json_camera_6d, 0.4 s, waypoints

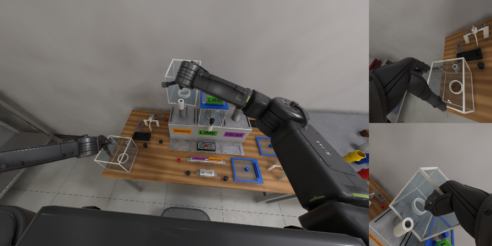R -15 -171 596, -3 38 92, -8 -92 38, 0, tips 13 35 103, 17 45 105, 3 42 105, -10 40 102, -23 41 91. L -399 126 652, 0 62 79, 54 66 -52, 81, tips 13 10 103, 18 -89 104, 3 -90 105, -11 -90 102, -24 -88 86. Base. Head 5 52. Camera 845, 0 -62 -79
{"right": {"position": [-0.015, -0.171, 0.596], "rotation": [-0.996, 0.067, -0.058, -0.084, -0.922, 0.377], "gripper": 0.000, "thumb": [0.013, 0.035, 0.103], "index": [0.017, 0.045, 0.105], "middle": [0.003, 0.042, 0.105], "ring": [-0.010, 0.040, 0.102], "little": [-0.023, 0.041, 0.091]}, "left": {"position": [-0.399, 0.126, 0.652], "rotation": [0.843, -0.423, 0.334, 0.539, 0.665, -0.518], "gripper": 0.081, "thumb": [0.013, 0.010, 0.103], "index": [0.018, -0.089, 0.104], "middle": [0.003, -0.090, 0.105], "ring": [-0.011, -0.090, 0.102], "little": [-0.024, -0.088, 0.086]}, "base": [0.000, 0.000, 0.000], "head": [0.079, 0.904]}

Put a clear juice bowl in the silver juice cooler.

{"right": {"position": [-0.016, -0.095, 0.694], "rotation": [-0.987, 0.125, -0.106, -0.155, -0.922, 0.354], "gripper": 0.000, "thumb": [0.014, 0.074, 0.075], "index": [0.016, 0.022, 0.091], "middle": [0.004, 0.031, 0.099], "ring": [-0.009, 0.035, 0.099], "little": [-0.023, 0.041, 0.091]}, "left": {"position": [-0.399, 0.126, 0.652], "rotation": [0.843, -0.423, 0.334, 0.539, 0.665, -0.518], "gripper": 0.081, "thumb": [0.013, 0.010, 0.103], "index": [0.018, -0.089, 0.104], "middle": [0.003, -0.090, 0.105], "ring": [-0.011, -0.090, 0.102], "little": [-0.024, -0.088, 0.086]}, "base": [0.000, 0.000, 0.000], "head": [0.079, 0.904]}
